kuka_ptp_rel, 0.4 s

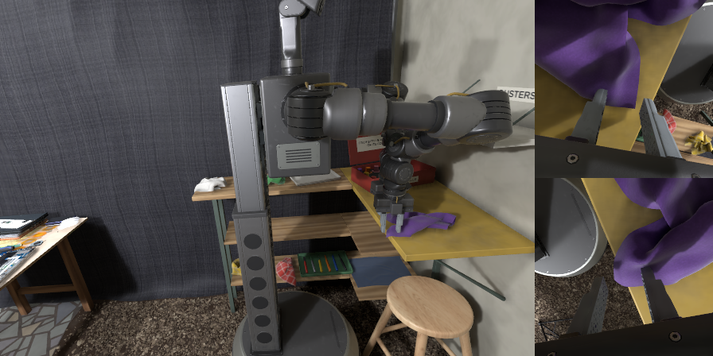R joints 87 6 -121 119 -63 -18 117, 350 -84 23, 0 0 -100, 99 -11 0, 38. L joints 87 0 -119 109 -64 -12 112, 380 39 23, -1 1 -100, -100 -9 0, 37. Torso joints 745. Base. Camera -5 -902 548, -5 93 -36, 100 2 -8

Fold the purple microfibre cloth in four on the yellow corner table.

R: PTP_REL {A1 -1.14, A2 0.06, A3 -0.49, A4 -1.26, A5 0.44, A6 -0.68, A7 -1.24}
L: PTP_REL {A1 -1.03, A2 -0.09, A3 -0.49, A4 -1.10, A5 0.40, A6 -0.59, A7 -0.92}
